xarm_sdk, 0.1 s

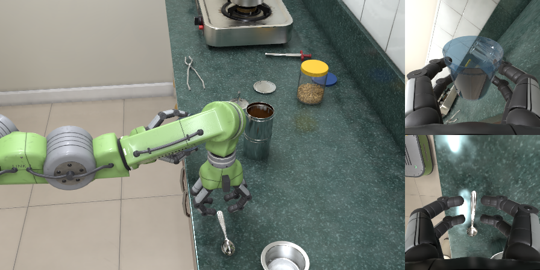R 698 -123 34, 0 -2 -100, 100 9 0, 26, tips 18 -21 131, 18 21 130, -18 21 130, -18 -21 130. L 637 69 114, 97 20 15, 23 -49 -84, 72, tips 18 44 147, 18 -44 146, -18 -42 147, -18 43 146. Camera 572 -867 864, 9 77 -63, 99 -11 0
right.set_servo_cartesian([697.6, -123.2, 33.6, 180.0, 0.9, 95.4])
right.set_gripper_position(172)
right.move_thumb(18.4, -20.6, 130.9)
right.move_index(18.4, 20.9, 130.4)
right.move_middle(-18.4, 21.0, 130.5)
right.move_ring(-18.4, -21.0, 130.4)
left.set_servo_cartesian([636.8, 68.7, 114.4, -80.1, -31.7, -83.3])
left.set_gripper_position(482)
left.move_thumb(18.4, 43.6, 146.6)
left.move_index(18.4, -44.0, 146.5)
left.move_middle(-18.4, -42.1, 146.5)
left.move_ring(-18.4, 42.7, 146.4)

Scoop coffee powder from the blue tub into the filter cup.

right.set_servo_cartesian([696.7, -121.8, 32.2, 179.9, 0.2, 92.3])
right.set_gripper_position(170)
right.move_thumb(18.4, -20.7, 130.5)
right.move_index(18.4, 21.0, 130.4)
right.move_middle(-18.4, 21.0, 130.4)
right.move_ring(-18.4, -21.1, 130.4)
left.set_servo_cartesian([636.9, 68.8, 114.5, -80.1, -31.7, -83.3])
left.set_gripper_position(383)
left.move_thumb(18.4, 26.7, 144.6)
left.move_index(18.4, -19.3, 142.7)
left.move_middle(-18.4, -15.7, 141.8)
left.move_ring(-18.4, 15.9, 141.5)
